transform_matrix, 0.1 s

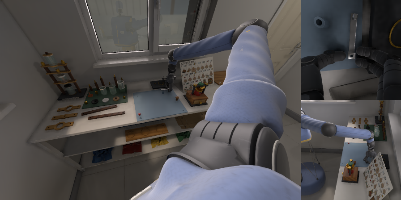R 654 -765 13, 6 -3 -100, 82 -57 7, 23, tips 0 -23 158, 15 22 160, -15 22 160. Base. Camera 119 -64 627, 57 -48 -66, -65 -76 0
matrix: 0.571 0.819 0.059 0.654 0.821 -0.570 -0.032 -0.765 0.007 0.067 -0.998 0.013; gripper: 0.023; thumb: 0.000 -0.023 0.158; index: 0.015 0.022 0.160; middle: -0.015 0.022 0.160
base: 0.000 0.000 0.000

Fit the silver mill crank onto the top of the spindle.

matrix: 0.571 0.819 0.059 0.654 0.821 -0.570 -0.033 -0.765 0.007 0.067 -0.998 0.012; gripper: 0.021; thumb: 0.000 -0.021 0.158; index: 0.015 0.020 0.160; middle: -0.015 0.020 0.160
